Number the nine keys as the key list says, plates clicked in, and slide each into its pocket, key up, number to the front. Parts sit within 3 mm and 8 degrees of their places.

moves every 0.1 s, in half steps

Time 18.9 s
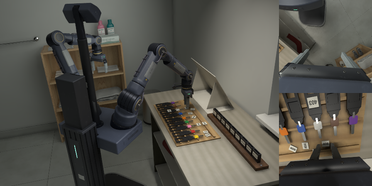C525 R564732674500600500486500599035e516620643 L413675725500600500416500555110e361596669

R497508499
R497516499
R499520498
R499518498
R500512500
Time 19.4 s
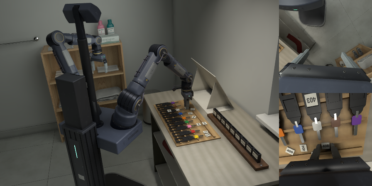C525 R564736674500600500486500599035e517622644 L413675725500600500416500555110e361596669

hold
hold
hold
R499498498500500500465
hold
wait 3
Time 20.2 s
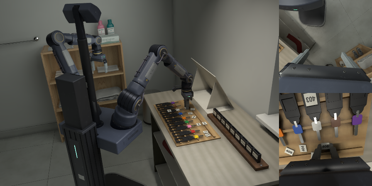C525 R564737675500600500486500599027e517623645 L413675725500600500416500555110e361596669

hold
R497492499
R497478499
R499464498500498500500
R499452498500496500500
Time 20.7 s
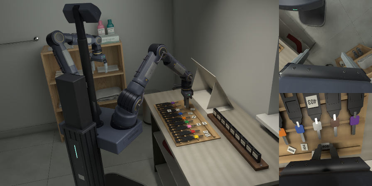C525 R564734675500600500486500599027e516620643 L413675725500600500416500555110e361596669

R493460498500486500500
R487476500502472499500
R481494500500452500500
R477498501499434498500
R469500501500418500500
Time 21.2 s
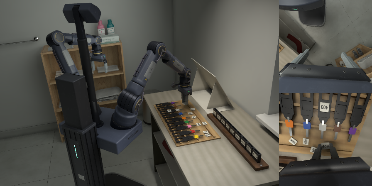C525 R560728675500600500454500589027e515616639 L413675725500600500416500555110e361596669

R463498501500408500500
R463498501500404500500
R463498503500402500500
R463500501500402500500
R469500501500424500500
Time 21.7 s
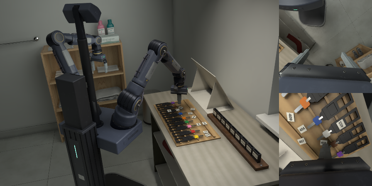C525 R551728676500600500402500521000e516613632 L413675725500600500416500555110e361596669

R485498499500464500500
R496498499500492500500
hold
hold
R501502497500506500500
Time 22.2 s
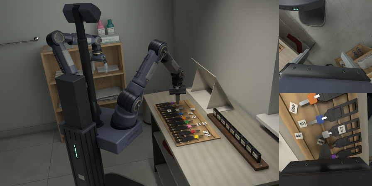C525 R549728676500600500400500505000e517613631 L413675725500600500416500555110e361596669

R506504498500514500500
R510512499500528500500
R515520500500540500500
R515522500500542500500
R512518498500536500500
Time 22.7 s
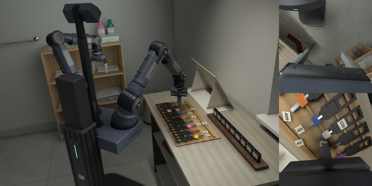C525 R552732676500600500406500533000e518616635 L413675725500600500416500555110e361596669

R508514498500526500500
R504510499502512499500
R499512498502504499500
R499514498
R499510498
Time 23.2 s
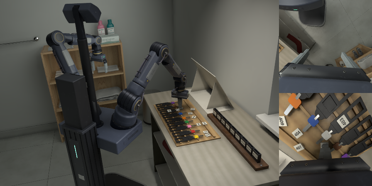C525 R553736676500600500409500542000e519618637 L413675725500600500416500555110e361596669

R499506498
hold
hold
R502500499
R509500501
R520500504
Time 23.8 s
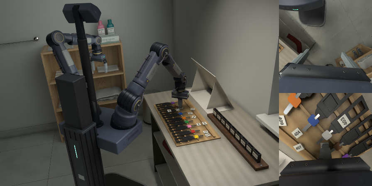C525 R554736676500600500409500542000e519619637 L413675725500600500416500555110e361596669

R524502503
R524502503
R522500503
R513494502
R506486500
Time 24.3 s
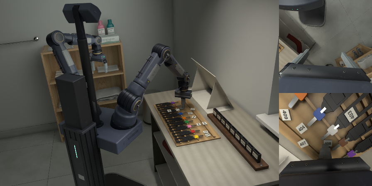C525 R559736677500600500409500542000e521621637 L413675725500600500416500555110e361596669

R501476497
R499470498
R497478499
hold
hold
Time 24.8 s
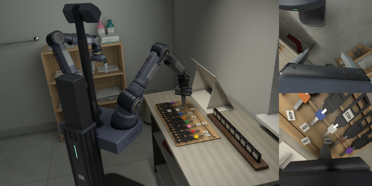C525 R559731677500600500409500541000e520618636 L413675725500600500416500555110e361596669

hold
R499498498
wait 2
R492500494500498500533
R485502492
R481502492500496500500
R480502490
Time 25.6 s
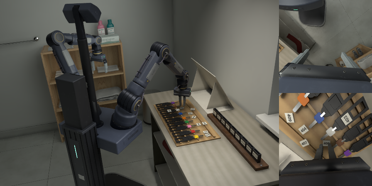C525 R556732676500600500408500540024e519617635 L413675725500600500416500555110e361596669

hold
hold
hold
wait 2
R499502498500498500500
R499508498
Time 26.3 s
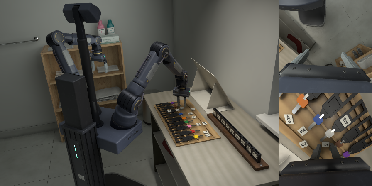C525 R555732675500600500408500539033e519617635 L413675725500600500416500555110e361596669

R499516498
R497520499
R497518499
R499512498499500498500
hold
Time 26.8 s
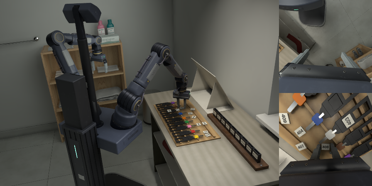C525 R555737675500600500408500539033e520619637 L413675725500600500416500555110e361596669

hold
hold
R500498500500500500467
hold
hold
hold
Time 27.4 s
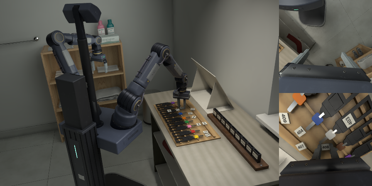C525 R555737675500600500408501539027e520619637 L413675725500600500416500555110e361596669

R497490499
R497476499
R497464499500498500500
R497454499500496500500
R493460498500486500500
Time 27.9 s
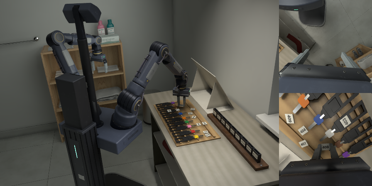C525 R555732675500600499407501538027e518616634 L413675725500600500416500555110e361596669

R487478500500470500500
R479496500500452500500
R473498502500432500500
R465498503500416500500
R459498503501404502500
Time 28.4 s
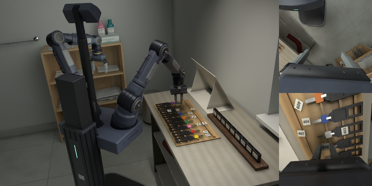C525 R550728676501600500400501496027e518613630 L413675725500600500416500555110e361596669

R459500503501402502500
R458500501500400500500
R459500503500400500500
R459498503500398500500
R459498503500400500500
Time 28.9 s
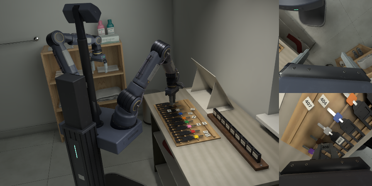C525 R539728677500600500449500414027e520613625 L413675725500600500416500555110e361596669

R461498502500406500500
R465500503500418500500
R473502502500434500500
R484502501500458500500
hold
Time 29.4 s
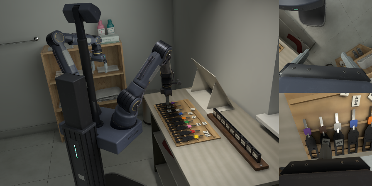C525 R531728678500600500514500401000e522614624 L413675725500600500416500555110e361596669

hold
R501500497500508500534
R504502499500516500500
R506504498500528500500
R508506498502536499500
